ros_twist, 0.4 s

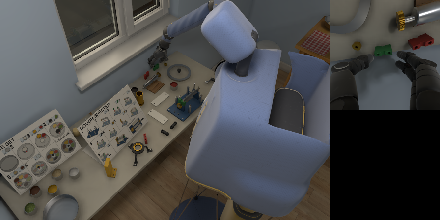R 705 -866 71, 34 -14 -93, 56 83 8, 61, tips 0 -43 176, 15 41 178, -15 41 178. Base. Camera 46 692 1523, 23 -60 -77, -93 -35 0

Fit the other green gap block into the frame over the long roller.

twist: {linear: {x: 0.020, y: -0.022, z: -0.008}, angular: {x: -0.01, y: 0.01, z: 0.04}}
gripper: {position: 0.061}
thumb: {thumb_x: 0.000, thumb_y: 0.000, thumb_z: 0.000}
index: {index_x: 0.000, index_y: 0.000, index_z: 0.000}
middle: {middle_x: 0.000, middle_y: 0.000, middle_z: 0.000}
cmd_vel: {linear: {x: 0.000, y: 0.000}, angular: {z: 0.000}}
